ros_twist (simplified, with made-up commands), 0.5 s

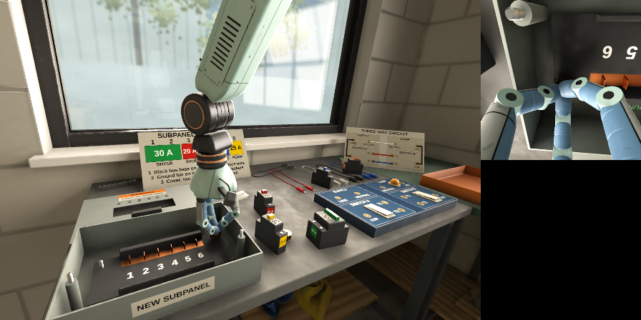R 431 139 40, 1 -8 -100, 49 87 -7, 0, tips 0 -6 143, 8 0 143, -3 5 143. Base. Camera 32 280 330, 86 -41 -30, -42 -91 5

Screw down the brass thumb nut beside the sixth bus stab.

twist: {linear: {x: -0.001, y: 0.000, z: 0.087}, angular: {x: 0.00, y: 0.00, z: 0.00}}
gripper: {position: 0.000}
thumb: {thumb_x: 0.000, thumb_y: -0.036, thumb_z: 0.012}
index: {index_x: 0.039, index_y: 0.020, index_z: 0.018}
middle: {middle_x: -0.037, middle_y: 0.021, middle_z: 0.020}
cmd_vel: {linear: {x: 0.000, y: 0.000}, angular: {z: 0.000}}
